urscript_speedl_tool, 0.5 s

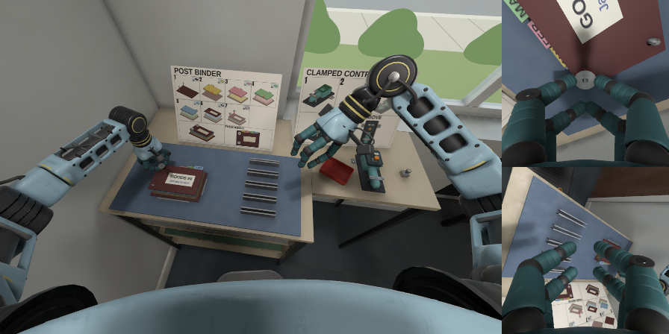R 131 375 271, -53 82 -21, -76 -57 -31, 19, tips 19 -18 131, 19 18 131, -19 18 131, -19 -18 131. L -349 583 399, -6 100 6, -65 0 -76, 19, tips 18 18 130, 19 -18 131, -19 -5 127, -19 7 127. Base. Camera 650, 0 84 54, 100 0 0

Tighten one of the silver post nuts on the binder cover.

speedl(in_tool([0.000, 0.000, 0.000, 0.00, 0.00, 0.00]), a=5) # right
rq_move(211) # right
set_thumb([0.000, 0.000, 0.000]) # right
set_index([0.000, 0.000, 0.000]) # right
set_middle([0.000, 0.000, 0.000]) # right
set_ring([0.000, 0.000, 0.000]) # right
speedl(in_tool([0.007, 0.021, -0.006, -0.11, 0.00, -1.27]), a=5) # left
rq_move(195) # left
set_thumb([-0.001, 0.033, 0.009]) # left
set_index([0.000, -0.051, 0.018]) # left
set_middle([0.000, -0.023, 0.009]) # left
set_ring([0.000, 0.022, 0.007]) # left
set_base([0.000, 0.000, 0.000])
